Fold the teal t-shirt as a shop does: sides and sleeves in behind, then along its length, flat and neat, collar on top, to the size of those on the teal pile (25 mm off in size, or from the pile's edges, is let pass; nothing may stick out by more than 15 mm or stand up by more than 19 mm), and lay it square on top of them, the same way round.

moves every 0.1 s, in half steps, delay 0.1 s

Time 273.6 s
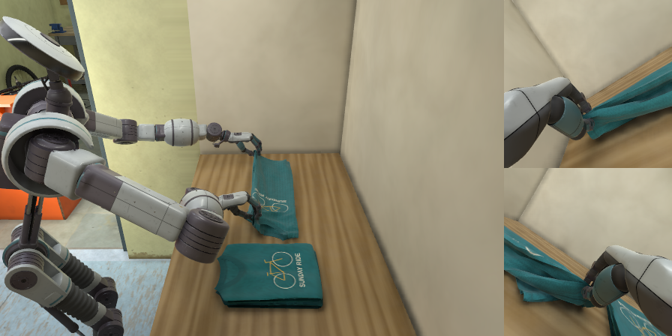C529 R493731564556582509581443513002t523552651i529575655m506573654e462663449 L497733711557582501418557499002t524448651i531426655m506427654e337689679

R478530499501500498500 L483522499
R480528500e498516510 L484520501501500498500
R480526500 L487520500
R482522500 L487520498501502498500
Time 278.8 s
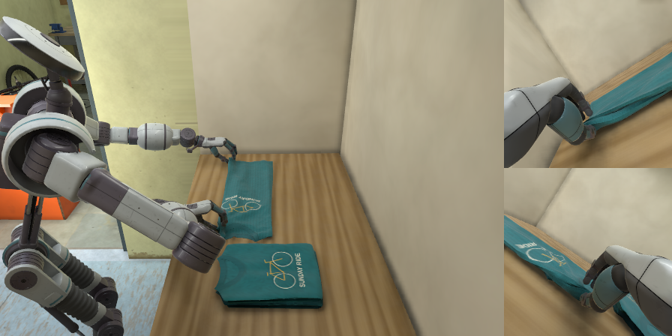C529 R459738564557581512579441517021t521537654i530578654m506579655e459676455 L464738710558581500419558500022t521463653i530421654m506421654e304689683

R498474499498502508500t500496500i500505500m500504500 L498472499500500509500t500504500i500495500m500495500
R500470500498502510500t500500499i500501500m500501500 L499472497499500511500t500501500i500499500m500499500
R504468500497502512500t500497500i500504500m500504500e511478496 L504468502499500511500t500504500i500496500m500496500e511426538
R511470501498504513500t500499500i500501500m500501500e511474496 L509472500500500513500t500501500i500499500m500499500e520430534
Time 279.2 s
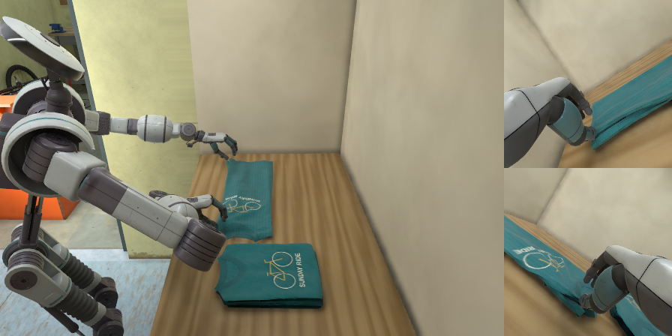C529 R459732563551585510584448517026t521535653i530582655m506582655e460673454 L463732710552585500415552500028t521466653i530418654m506418654e305675691

R519470502498504514500t500495500i500504500m500504500 L518470500499500515500t500505500i500496500m500496500e527440526
R527470504498502514500t500498500i500501500m500501500 L528472498499500515500t500501500i500499500m500499500e536458517
R534476503497502516500t500496500i500504500m500504500 L535478497499500517500t500504500i500496500m500496500e544474510
R540482504497504516500t500499500i500501500m500501500 L539480496500500518500t500501500i500499500m500499500e551484504
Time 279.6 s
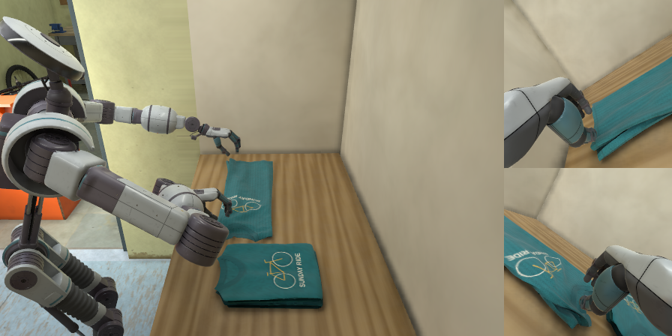C529 R464726564541591507589458516033t521531653i530585655m506585655e462667451 L468726710542591500409542499034t521469653i530415654m506415655e312665695

R544488505497506516500t500496500i500504500m500504500 L542488496500502518500t500504500i500496500m500496500e555492500
R544496505499506517500t500499500i500501500m500501500 L544496496501502516500t500501500i500499500m500499500e562498496
R548498505499508517500t500496500i500504500m500504500 L551500495501502516500t501504500i500496500m500496500e568500492
R556498504499508515500t500499500i500501500m500501500 L555498495501502516500t501501500i500499500m500499500
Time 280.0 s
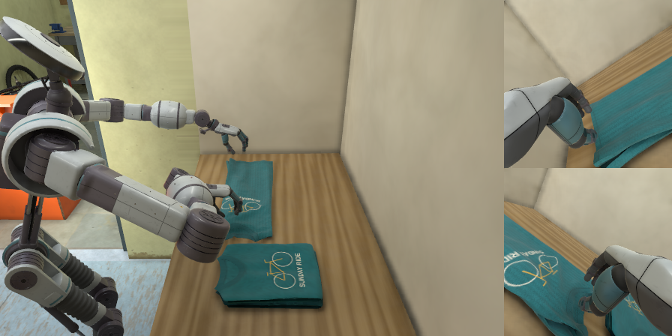C529 R473725565530595504595470511039t521529653i530588655m506588655e463662450 L478725709531595500405531501040t521472653i530412655m506412655e326664694

R557500505499508515500t500495500i500504500m500504500 L555500495501502516500t500504500i500496500m500496500
R557502505499508515500t501499500i500501500m500501500 L555502495501500516500t500501500i500499500m500499500
R556502504499508515500t501496500i500504500m500504500e504484500 L557500496499500515500t500504500i500496500m500496500
R554502503499506515500t500499500i500501500m500501500e506482501 L555502497499502515500t500501500i500499500m500499500
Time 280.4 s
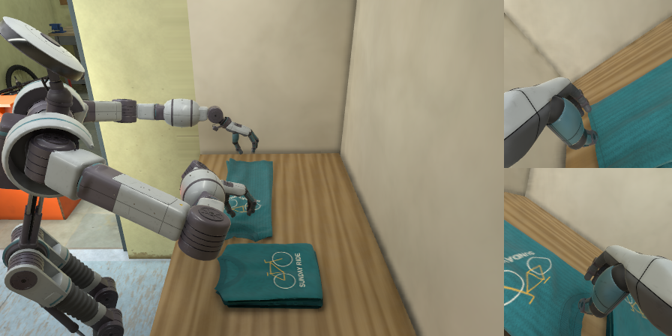C529 R485726566518598501598482506045t521526653i530591655m506591655e464659450 L490726708519598499402519502046t521475653i530409655m506409655e343664690

R553500505500506513500t500496500i500504500m500504500e505486503 L553502496502502514500t500505500i500496500m500496500
R549506503499508515500t500499500i500501500m500501500e506492507 L551506495502500514500t500501500i500499500m500499500
R547504503500506513500t500495500i500504500m500504500 L548502496502500514500t500504500i500496500m500496500
R543508503499504511500t500493500i500506500m500506500 L544508496501500512500t500506500i500494500m500494500
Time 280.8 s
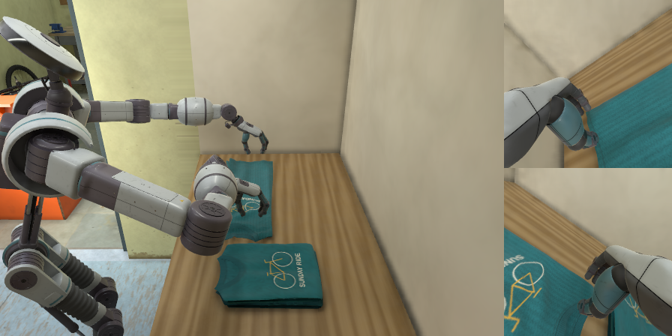C529 R496727567507600500600493501050t521523653i530594655m506594655e465657451 L500726707507600499400507503052t521478653i530406655m506405655e361662684

R537514502501504507500t500490500i500509500m500509500 L539514496502500510500t500510500i500491500m500491500
R530520503501504507500t500491500i500508500m500508500 L534518498503500508500t500509500i500492500m500492500
R525524503 L529522498502500505500
R523522502500502504500 L527522499500500504500
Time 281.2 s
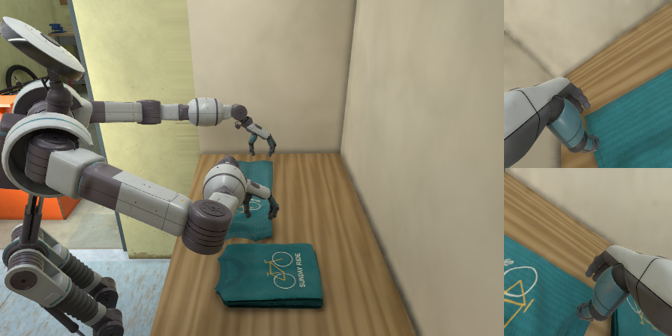C529 R502731567501600500600499498070t521513653i530603655m506603655e465658453 L508730706501600499400501503071t521487653i530396655m506396655e374662676

R520520500500502504500 L522518500502500505500
R518516500500502504500 L518514500
R509512500 L510510498
hold
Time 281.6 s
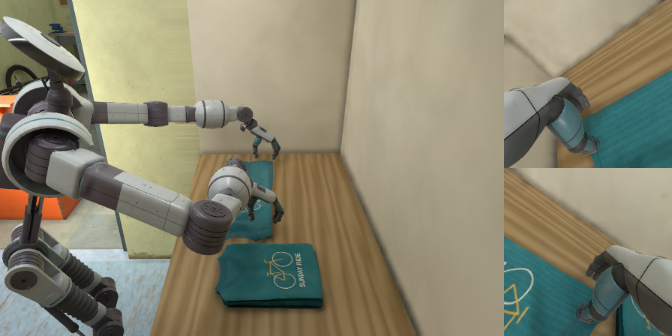C529 R506735567498600500600502497071t521512653i530604655m506604655e465660454 L512734706499600500400499503072t521488653i530396655m506396655e382661670

L499500502
hold
hold
R500504500 L502504501499500502500
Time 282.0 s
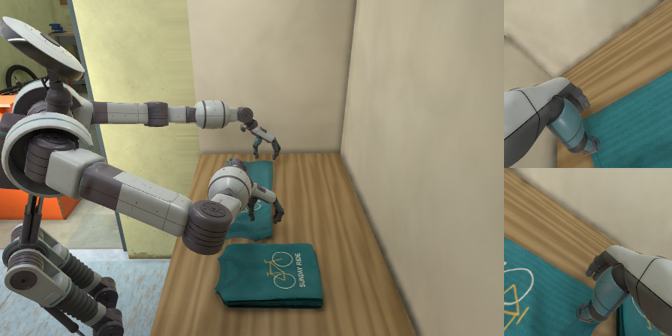C529 R506735568498600500600502497071t521512653i530604655m506604655e465660454 L511734706499600500400499503072t521488653i530396655m506396655e382661670

R500508500e502496501 L503508499
R500512500 L502512496
R500514500 L502516496
R498520499 L504520497
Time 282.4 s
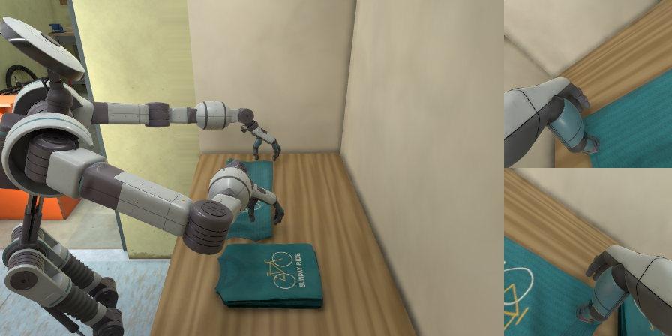C529 R506737567498600500600502497071t521512653i530604655m506604655e465660455 L512736706498600500400498503072t521488653i530396655m506396655e384662669

R500522500 L504522497
R500524500 L501522498502500501500
R500524500 L500522500
R500522500 L500520500
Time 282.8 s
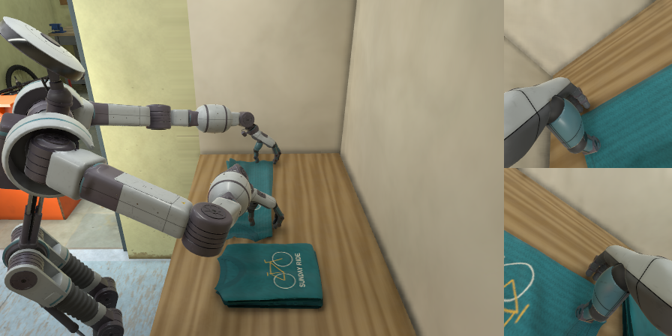C529 R506742567498600500600502497071t521512653i530604655m506604655e464662455 L512741706498600500400498503072t521488653i530396655m506396655e386664666

R500518500501500503500 L500518500
R500514500 L500512500
R500510500500500500500 L500508500
L500506500
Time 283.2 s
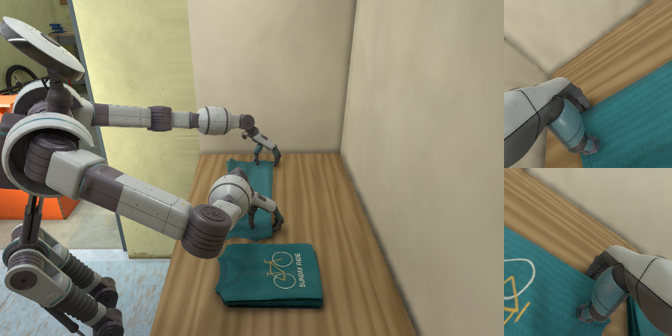C529 R506745568497600500600503497071t521512653i530604655m506604655e464664456 L512744706498600500400498503072t521488653i530396655m506396655e387665664

Lt501500500
hold
hold
R497502501t500503500i500498500m500498500 L497506501499500502500t501497500i500502500m500502500
R496502500t500506500 L496506500t501495500i500503500
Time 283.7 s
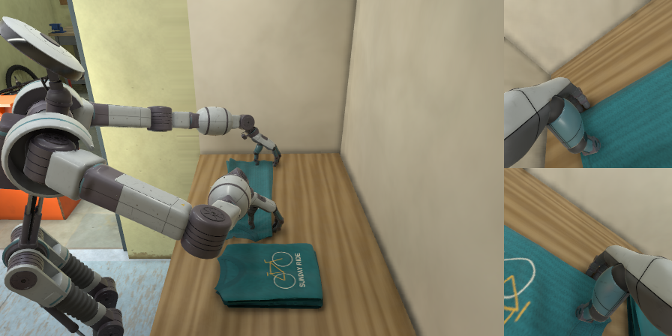C529 R505745567497600500600503497071t521512653i530603655m506604655e464664456 L512744706498600500400498503072t521488653i530396655m506395654e387665664

R493502501t501516499i499492500m500495499 L493506501t501484499i500510499m500506499
R493502501t502526497i499485499m500492499e502494501 L491506500t502473497i500517499m500509499
R495502502499500502500t502532494i499480497m500489498 L490506502499500502500t502469494i500521497m500512498
R496502500t502528494i500481497m500488498 L493504501t502473494i500519497m500513498
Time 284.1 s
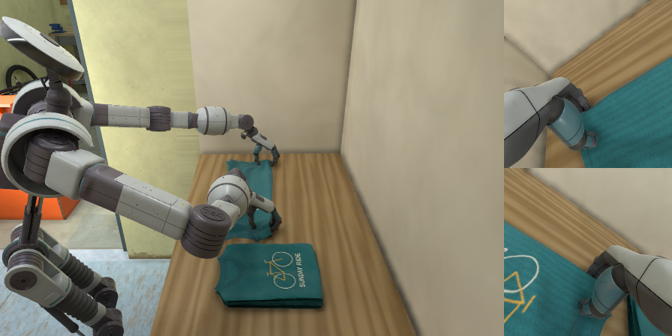C529 R504745568497600500600503497036t523535651i529589654m506596654e464663456 L510744706497600500400497503037t523465651i530412653m506404653e385665666

R496502500i500486497m500488498 L496504500t501483496i500514498m500512499
R496498500t500505500i500494500m500492500 L496500500t500494500i500507500m500509500
R494498499t499497502i500499501 L494500499501500503500t499501502i500502501
R494500499t499494503i500501501m500497501 L491500500t499505503i500499501m500504501
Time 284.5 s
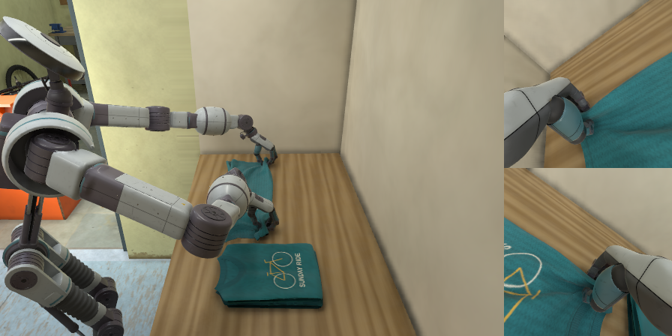C529 R502745568496600500600504497012t523548649i529578652m506584653e464664456 L509744706496600500400496503011t523452649i530424652m506417653e384665667

R494502499501500503500t499494503i500501501 L493500501t499506503
R493502501t499495502m500498501 L493502501t499506502i500499501
R495500502 L494502499t499506502i500498501
R495500502t500499500i500499500m500498500 L493504501t499508502i500496501m500499501e494496508
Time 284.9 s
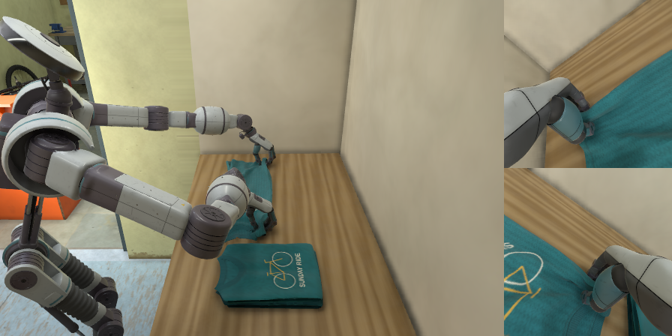C529 R501745568495600500600505497018t522543651i529579653m506582654e464664455 L508744706495600500400495503016t522457651i530422653m506419653e382666669

R493500501t500505499i500495499m500496499 L493502501499500502500t499505502i500497501e495494506
R493500501t501512497i500491498m500494499 L493504501t500498500i500502500m500501500
R494502499499500502500t502521493i500486496m500492498 L494504499t501486497i500509498m500504499
R494500499t502520493i500487496m500492498 L493504501t503476492i500517495m501508497
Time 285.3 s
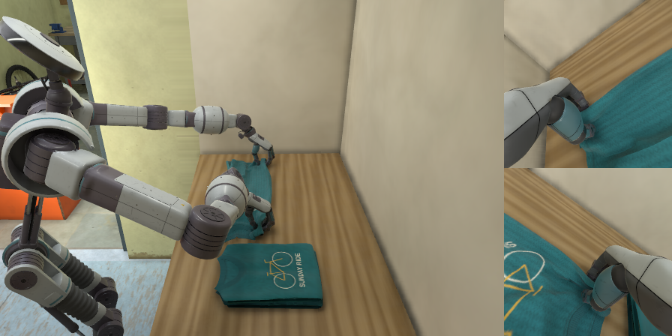C529 R500745568495600500600505497005t522550650i529573652m506577653e464664455 L506744706495600500400495503015t521457652i530423654m506420654e380665670

R493500501t502517493i500488496m500493498 L493504501t503476491i499516495m501509497
R495500502t502517493i500487496m500493498 L496502500t502481492i499513495m500508497
Rt502518493i500486495 L497502501499500502500
Ri500485495m501493498 Li500514496m500505499
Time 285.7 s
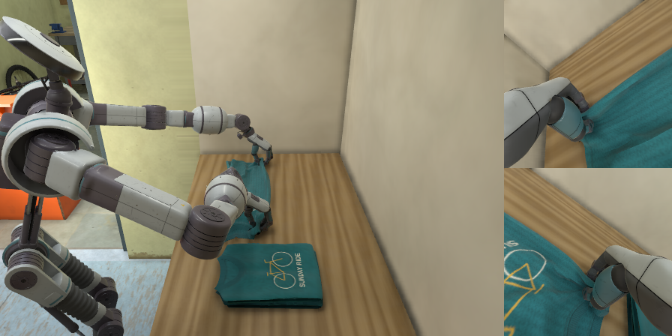C529 R498745568495600500600505497003t522551650i530573653m506575653e464664455 L505744706494600500400494503003t522449650i529426653m506425652e379665671

R500502500t502517493i500486495 Lt503481493i500515495
Rt502518493i499485495 Lm501506499
Rt502520492i499484494m500492497 L498502499t503480492i500516494m500506498
Lt503479492m500507498
L500502500i500517494
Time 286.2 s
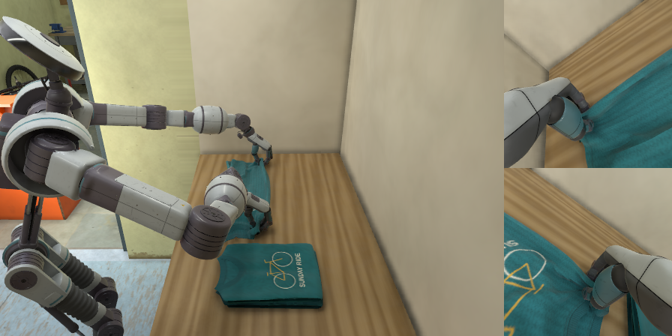C529 R498745568495600500600505497002t523551650i530573653m506574653e464664455 L505744706494600500400494503003t522449650i530426653m506426653e379665671

Rt502521491i500483494 Li499517494
Lt502479491i499518494m500507497
Lt502478491
Rm500492497 Lm500508497
Li499518493
Li499519493m501508497
Rt502522491m501492497 Lt503477490
hold
R498494499 L500496500501500498500
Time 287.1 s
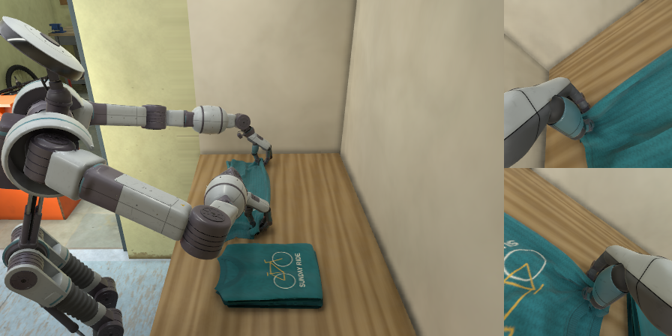C529 R498745568495600500600505497002t523550651i531573654m506574654e464664455 L505744706494600500400494503002t522449651i530427654m506427653e379665671

R496484498501500498500i499482494m500491497 L497486501
R496472500500500496500 L495476502500500496500
R494466499500500496500 L493466501501500494500
R491464500500500496500t502524490i498482493m501491496e506482496 L491464500499500493500t502476490
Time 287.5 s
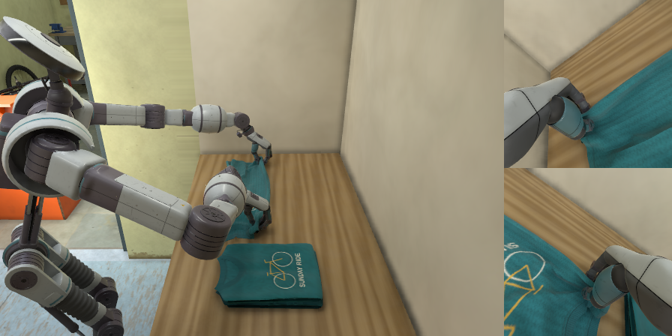C529 R498741568497600500600503497002t523550651i531572654m505573654e464663454 L504740706496600500400496503002t523450651i530427654m506428653e374664675

R491462500499498493500 L489460499499500493500
R489458499499498493500m501491496 L487458500499498493500
R487454498501498494500 L486454502499498493500i499519493m500508497e462482529
R485452499499496493500 L481452502499498493500e459480530
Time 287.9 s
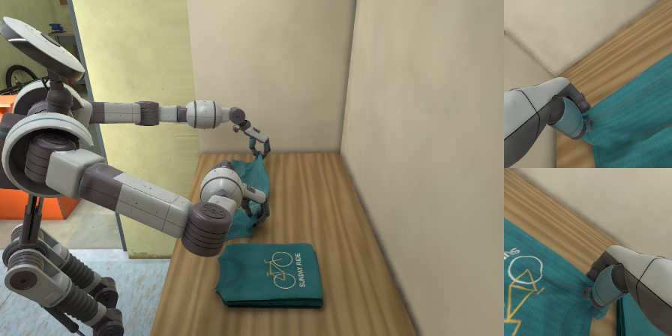C529 R496732567502600500600498498002t522550651i529572654m506573654e465659452 L502731706502600500400502502002t523449651i530426654m506427653e366662681

R482450500500496491500 L479448501499498493500
R480448500500496491500 L478450500498498490500i499520492
R484444501500496491500e506476496 L479444501498500490500t502475489
R487440500500496491500e508470497 L479440501500498491500
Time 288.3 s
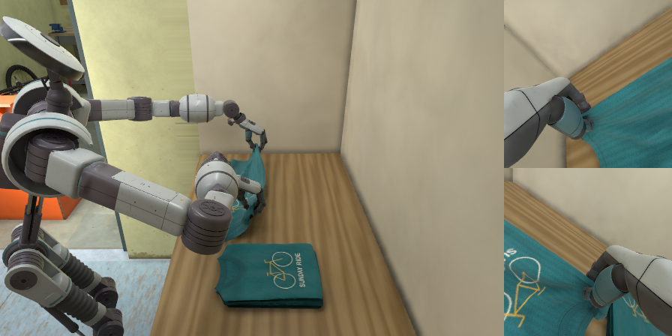C529 R492721567508600500600492501002t522550651i529573654m506573654e466655451 L498720706508600500400508501002t523450652i531427655m505428654e355659687

R489438499498496490500e506472496 L484436501500498491500i498520492
R494434499498496490500e505474498 L487434500499500488500
R497430501501498489500e505472498 L493430501499500488500
R498430499501498489500e505472498 L493432501498500490500
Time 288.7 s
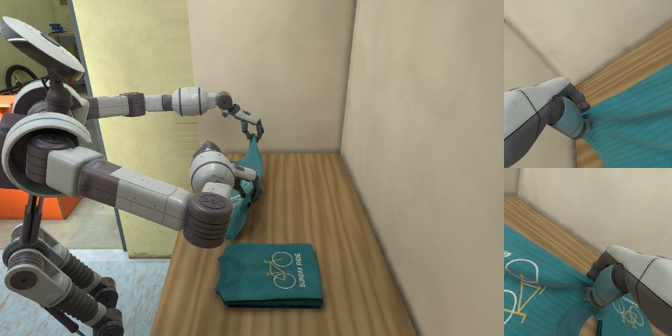C529 R491706568516599501599484504002t522550651i529573654m506573654e467649450 L495705706516599501401516500002t522449651i530427655m505428654e348655692

R498428499501498489500e505470498 L495426502499500488500
R500428500501498489500i500481492e506470501 L495426502499500488500
R500428500501498489500e506468501 L494428499499500488500
R500426500500498491500e505468503 L494428499501500489500
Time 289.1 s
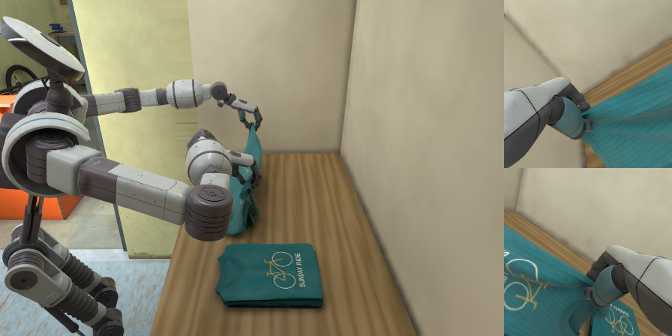C529 R491690568524597502597476505002t522550651i528573654m506573654e468642450 L494689707524597500403524500002t522449651i530426655m505428654e342651695

R500424500499498488500e505468503 L497426501501500489500
R502426501499498488500e504468502 L497426501499500488500
R503428499501498489500e503468499 L497428501498500490500
R504428500501500489500e504468502 L500426500500500491500
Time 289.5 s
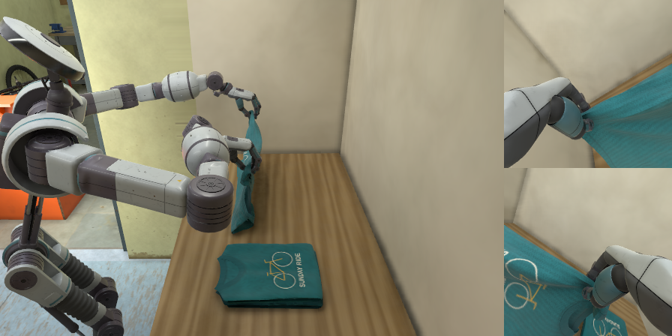C529 R491674568532595502594468507002t522550651i528573654m506573654e469635450 L493673707532595500405532500002t522449651i530426655m505428654e339646696

R505432498500500491500e504470502 L502432501500500491500
R511430501500500491500e503468504 L506430501500500491500
R513434502502500492500e502470505 L509436500499500493500
R515438501501500494500e502470501 L511436501500500491500
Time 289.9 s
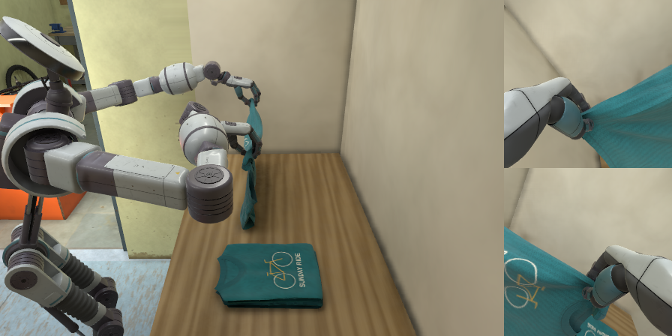C529 R493659568539592503592461507002t522551651i528573654m506573654e470628451 L494658706538592500408538500002t522449651i530426655m505428654e339642697

R516440499501500494500e500472500 L513440502502500492500
R516440499502500492500e499474502 L515442501501500494500
R518446500500500491500e500476500 L516444499499500493500
R518452500499500493500e500478500 L516452499499500493500
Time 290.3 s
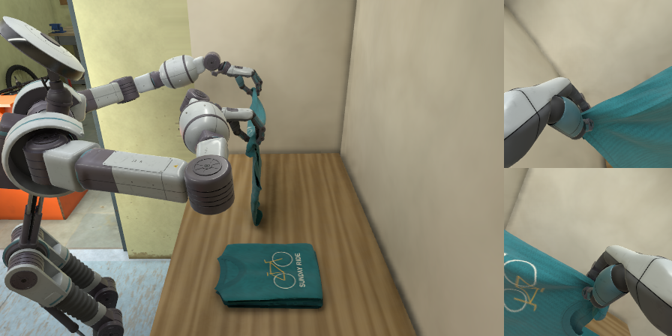C529 R497645568543590503590457507002t522551651i528573654m506573654e470622451 L497644707543590500410543500002t522449651i530426655m505428654e343639696

R518450500501500494500e499478497 L518450500501500494500m501509496
R518454500503500495500 L517454501501500494500
R518460500500500496500 L515460501
R515464501500500496500 L513464500500500496500
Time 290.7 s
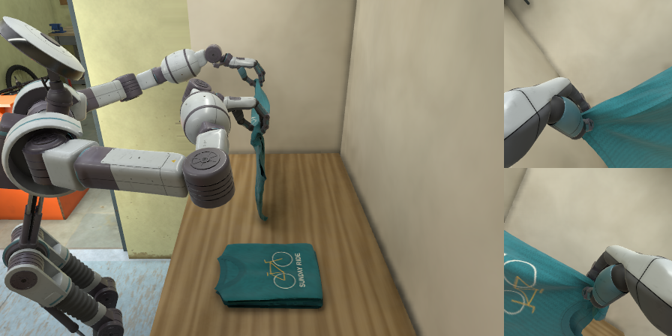C529 R501635567547588503588453506002t522551651i528573654m506573654e469618451 L501634707547588500412547500001t522449651i530426655m506428654e347636696

R513466500501500494500 L513466500500500496500
R513472500 L513472502502498496500
R511472501502500496500 L511472501502498496500
R507482499 L507482499
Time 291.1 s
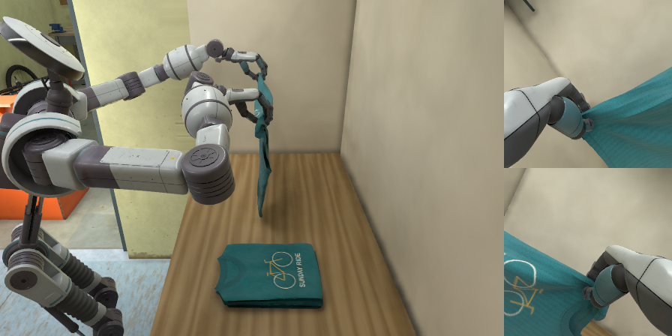C529 R504628568549587503587451506002t522551651i528573654m506573654e469616451 L504627707549587501413549500001t522449651i530426655m506428654e350634695

R503492499e498490499 L503492499
hold
hold
hold
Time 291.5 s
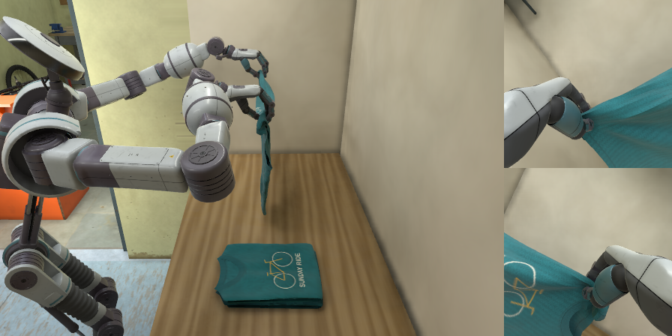C529 R505626568550587504586450506002t522551651i528573654m506573654e469615451 L505625706550587501413550499001t522449651i530426655m506428654e351634694

hold
hold
R501500498
hold
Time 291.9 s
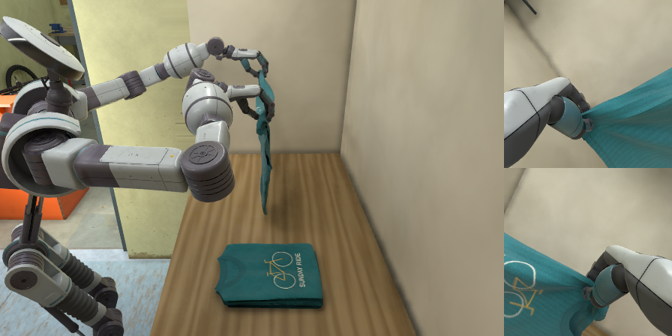C529 R505626568550587504586450506002t522551651i528573654m506573654e469615450 L505625707550587501413550499001t522449651i530426655m506428654e350634694

hold
hold
hold
hold
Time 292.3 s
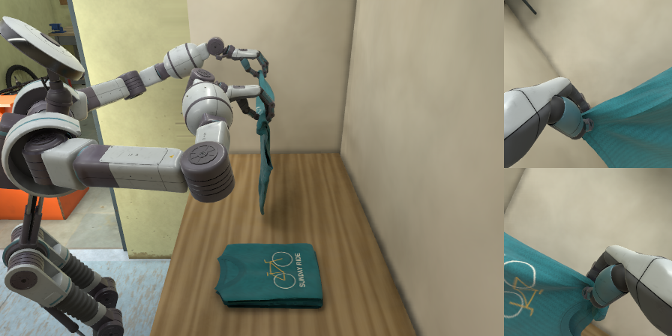C529 R505627568550587504586450506002t522551651i528573654m506573654e469615450 L505625707550587501413550499001t522449651i530426655m506428654e350634694

hold
hold
hold
hold
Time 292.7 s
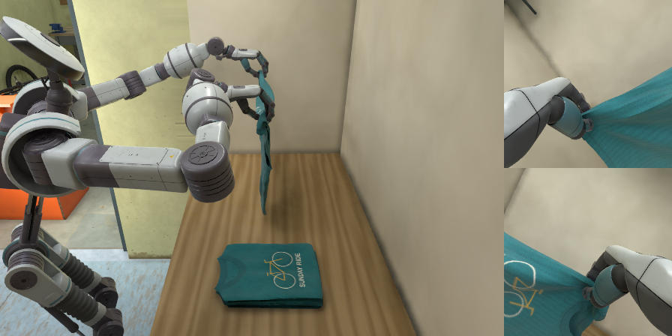C529 R505627567550587504586450506002t522551651i528573654m506573654e469615450 L505625707550587501413550499001t522449651i530426655m506428654e350634694

hold
hold
hold
hold
hold
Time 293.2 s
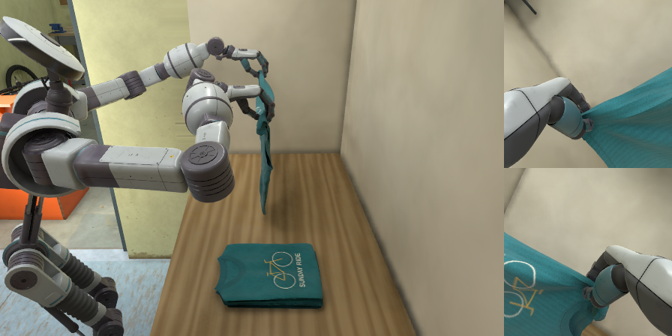C529 R505627568550587504586450506002t522551651i528573654m506573654e469615450 L505625707550587501413550499001t522449651i530426655m506428654e350634694

hold
R515500501 L513500502
R531500499499500502500 L526500501499502502500e527490490
R543502498 L533502500
R547502498501500503500 L536502499501500503500
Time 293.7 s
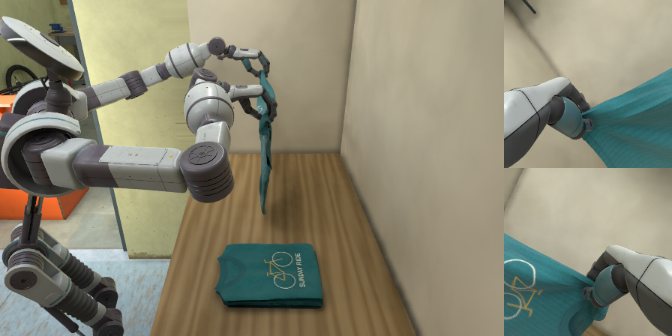C529 R509627568549587503587451506002t522551651i528573654m506573654e469616450 L508625707549587500413549500001t522449651i530426655m506428654e355632693

R547504500500500504500 L536504499500498504500
R545508499500500504500e499500497 L533508500500498504500
R529524500499500506500e499504497 L517528501501500507500
R509538500499500506500e500514496 L500544500501500507500
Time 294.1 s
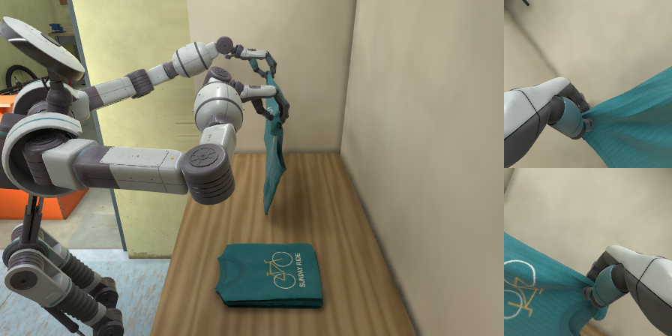C529 R519629567546589503589454506002t522551651i528573654m506573654e469617450 L515628707546589500411546500001t522449651i530426655m506428654e363631689

R491546500499498506500e499520493 L486550502501500507500
R480550500499498506500e499522493 L475556501499500506500
R473546501500498504500e498518490 L467548500500500504500
R465546499499498506500 L461550499499500506500
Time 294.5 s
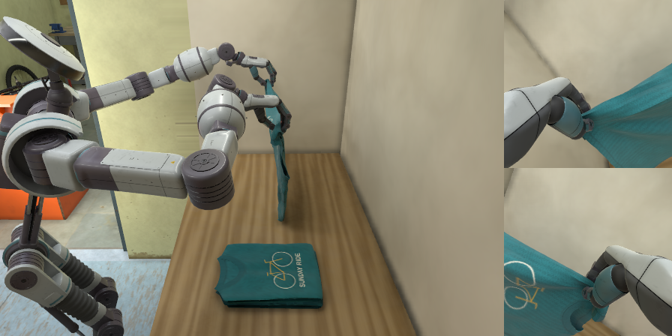C529 R517639568541591503591459508002t522551651i528573654m506573654e469621449 L512639707541591500409541500001t522449651i530426655m506428654e358635691

R456544499499496506500 L456546499499500506500
R452540499499496506500 L452544499499500506500
R447540499499496506500 L447544499499500506500
R445538500499498506500e499510497 L445540500499500506500
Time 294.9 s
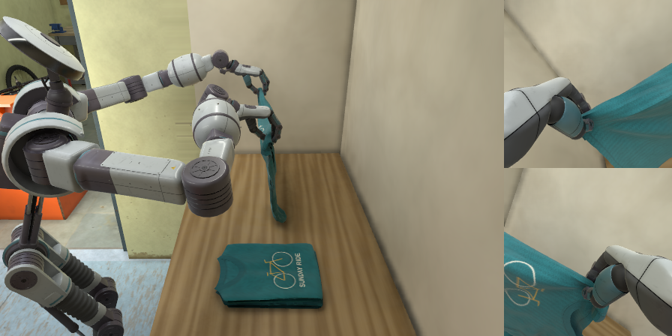C529 R507649567537593504592463510002t522550651i528573654m506573654e468625447 L502649707537593500407537499001t522449651i530426655m506428654e347640695

R445538500499498506500e500508500 L445540500499500506500
R445536500499496506500e500512500 L445540500499500506500
R445540499499496506500e500518500 L445546500499502506500
R447538499499498506500e500516504 L449542500499502506500
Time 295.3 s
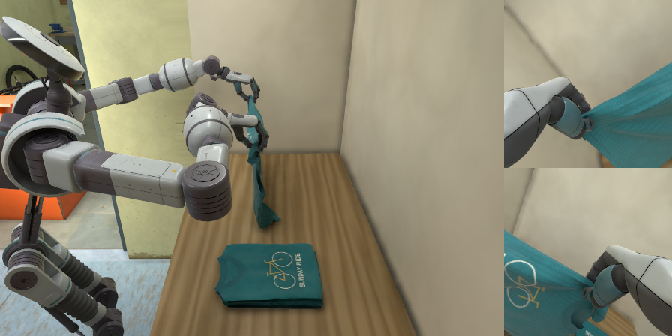C529 R495657567533594504593466513002t522550651i528573654m506573654e468628447 L489659707533594501406533499001t522449651i530426655m506428654e335642698

R449540500499498506500e502516505 L449544500499500506500
R451542501499496506500 L452546499499500506500e452502508
R453544500497496505500 L453548500
R456536499497498505500 L455538501500500504500
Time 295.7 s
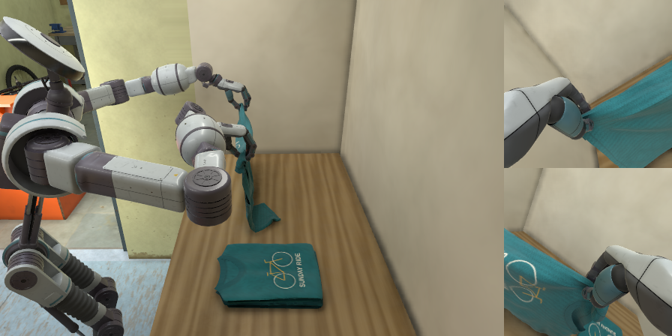C529 R484666567530595505594470515002t522550651i528573654m506572654e469632448 L479669707530596501404530500001t522449651i530426655m506428654e324643700

R456540499499498506500 L453544500499500506500
R456538499499496506500 L456542499499500506500
R459538498497496505500 L458540500
R461536499497498505500 L461538499498502504500
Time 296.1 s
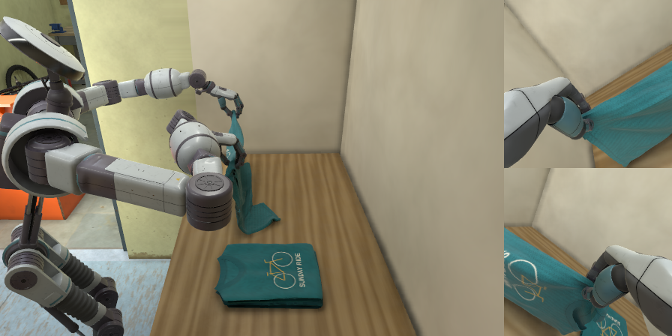C529 R474675567526597504595474517002t522550651i528573654m506572654e469637450 L469678707526597501403526499001t522449651i530426655m506428654e315644700

R464532501500498504500e500514509 L462538502499500506500
R464532501500498504500e501512507 L465534499
R467530500500498504500 L467532500498500504500
R467528500498498504500 L469532501498500504500
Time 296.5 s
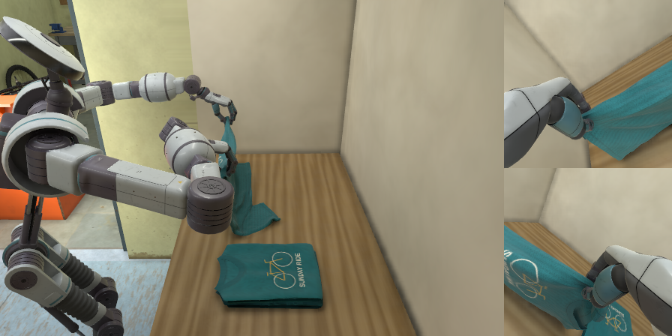C529 R466682567523597504595477519002t522550651i528572654m506572654e469641451 L460686707523597500403523499001t522449651i530426655m506428654e308645700

R471524500498498504500 L471528500500500504500
R476524500498498504500 L474526499
R485514499 L485514499
hold
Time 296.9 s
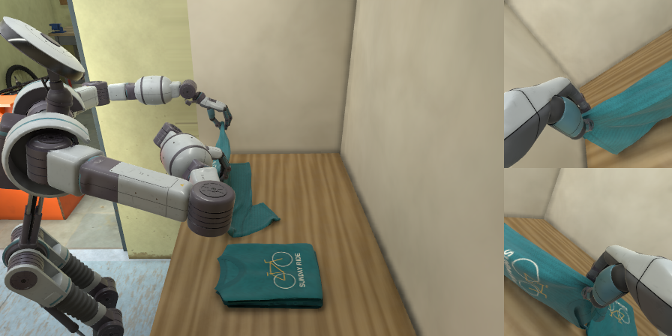C529 R460688567521598504596479520002t523550651i528572654m506572654e469644453 L455692707521598500402521499001t522449651i530426655m506428654e304645700

R500500500
hold
hold
hold
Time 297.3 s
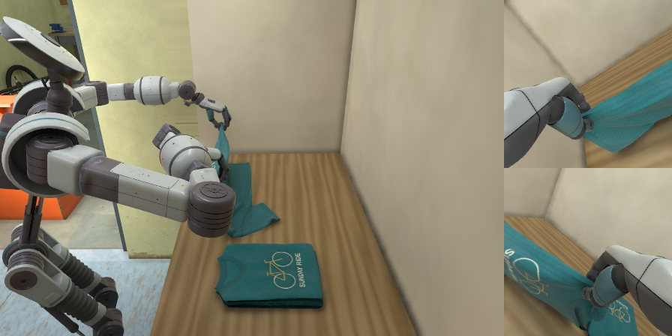C529 R460688567520598504596479520002t523550651i528572654m506572654e469644453 L454692706521598500402521499001t522449651i530426655m506428654e304645700

hold
hold
hold
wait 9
R513502500 L513502502
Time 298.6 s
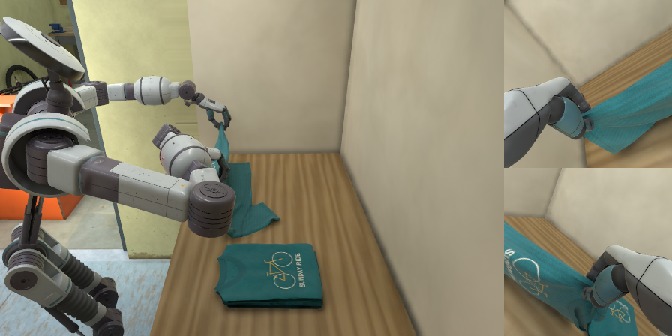C529 R460688567520598504596479520002t523550651i528572654m506572654e469644453 L454692706521598500402521499001t522449651i530426655m506428654e304645700

R527506499502502501500 L526506501
R533508500e496494485 L536508499e536506499
R538510500500502500500e497494488 L538510498
R540512499501504498500e496498489 L539510501
